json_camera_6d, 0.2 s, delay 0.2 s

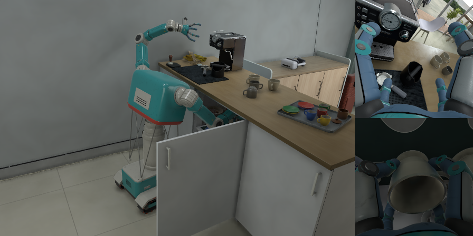R 493 54 2425, 4 81 59, 28 -57 77, 58, tips 0 -34 123, 36 0 123, 0 37 123, -35 0 123. L 153 -668 2429, 95 18 24, 29 -76 -58, 120, tips 0 67 123, 66 0 123, 0 -67 123, -66 0 123. Base. Camera 1618, 3 -90 -43
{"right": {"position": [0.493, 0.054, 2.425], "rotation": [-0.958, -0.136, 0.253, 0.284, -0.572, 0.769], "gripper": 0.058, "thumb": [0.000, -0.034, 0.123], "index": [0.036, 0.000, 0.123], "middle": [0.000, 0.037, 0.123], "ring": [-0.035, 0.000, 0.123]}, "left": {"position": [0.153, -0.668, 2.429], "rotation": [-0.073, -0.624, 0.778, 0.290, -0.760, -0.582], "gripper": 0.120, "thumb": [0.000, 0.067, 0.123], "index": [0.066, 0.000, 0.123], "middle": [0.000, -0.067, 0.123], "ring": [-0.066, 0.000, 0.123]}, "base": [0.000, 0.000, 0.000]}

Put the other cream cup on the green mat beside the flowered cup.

{"right": {"position": [0.503, 0.062, 2.436], "rotation": [-0.953, -0.226, 0.201, 0.292, -0.516, 0.805], "gripper": 0.043, "thumb": [0.000, -0.020, 0.118], "index": [0.015, -0.002, 0.116], "middle": [0.005, 0.017, 0.117], "ring": [-0.018, -0.002, 0.118]}, "left": {"position": [0.153, -0.668, 2.429], "rotation": [-0.073, -0.623, 0.778, 0.290, -0.760, -0.582], "gripper": 0.120, "thumb": [0.000, 0.066, 0.123], "index": [0.067, 0.000, 0.123], "middle": [0.000, -0.067, 0.123], "ring": [-0.067, 0.000, 0.123]}, "base": [0.000, 0.000, 0.000]}
